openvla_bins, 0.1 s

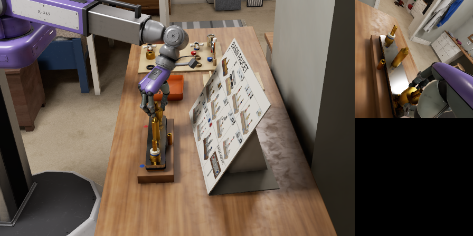R -64 -23 1436, 5 85 53, -72 39 -57, 29, tips 14 25 121, 24 68 123, 6 69 123, -8 28 64, -16 31 56. Camera 824, -4 -85 -53

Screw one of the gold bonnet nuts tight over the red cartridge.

128 128 128 128 137 133 38 128 128 128 128 128 128 128 128 128 128 128 128 128 128 128
